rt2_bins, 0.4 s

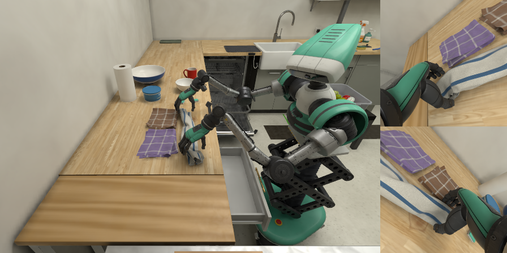R 695 -141 956, -1 0 -100, 98 20 -1, 66, tips 15 6 124, 21 87 125, 4 87 125, -12 87 121, -28 90 109. L 645 199 957, 0 -1 -100, -98 -19 0, 76, tips 15 -1 124, 21 -92 126, 4 -92 125, -13 -93 122, -28 -94 107. Base. Camera 634 891 1557, 3 -82 -57, -100 -3 -1

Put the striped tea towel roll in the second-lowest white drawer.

0 127 129 112 128 128 128 79 128 128 128 128 128 128 128 128 128 128 128 128 128 128 128 127 129 112 128 128 128 52 128 128 128 128 128 128 128 128 128 128 128 128 128 128 128 128 128 128
